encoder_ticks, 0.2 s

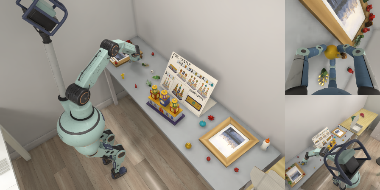R joints -21 57 71 -126 -32 142, 598 373 58, 18 57 -80, 94 15 31, 36, tips 0 -27 146, 20 11 146, -25 15 146. Torso joints 272. Base. Camera -157 -1135 1474, 30 58 -75, 82 -56 -10
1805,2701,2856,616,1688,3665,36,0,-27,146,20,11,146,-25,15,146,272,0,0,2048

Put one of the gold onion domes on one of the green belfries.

1835,2620,2981,686,1723,3602,21,0,-19,143,10,5,141,-14,8,141,272,0,0,2048
